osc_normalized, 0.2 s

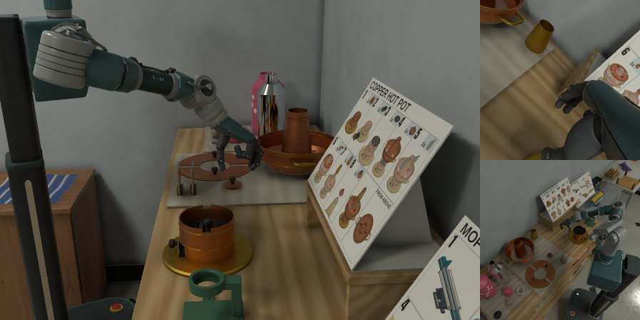R 401 -432 175, -3 1 -100, 98 -19 -3, 60, tips 15 9 124, 24 84 125, 6 84 125, -10 40 66, -21 39 59. Base. Camera -64 -1535 623, 37 86 -34, 92 -40 -1

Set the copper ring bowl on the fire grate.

[0.238, 0.191, 0.065, 0.006, 0.033, -0.036, -0.26, 0.000, 0.000, 0.000, 0.000, 0.000, 0.000, 0.000, 0.000, 0.000, 0.000, 0.000, 0.000, 0.000, 0.000, 0.000, 0.000, 0.000, 0.000]
